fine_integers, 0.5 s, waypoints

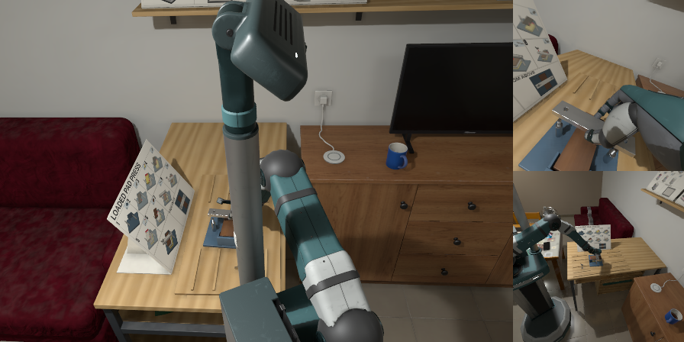R 46 688 107, -35 22 -91, 49 87 2, 14, tips 15 26 125, 15 66 126, 6 45 63. Base. Camera -207 -292 1099, 27 73 -63, 93 -37 -4
4575,68784,10750,-6884,-26436,-1794,1404,1517,2625,12455,1503,6572,12587,614,4486,6271,0,0,0

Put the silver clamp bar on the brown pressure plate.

3643,68094,10216,-6757,-26468,-1698,0,1624,4084,12058,1706,5182,12195,612,4490,6264,-1,0,0
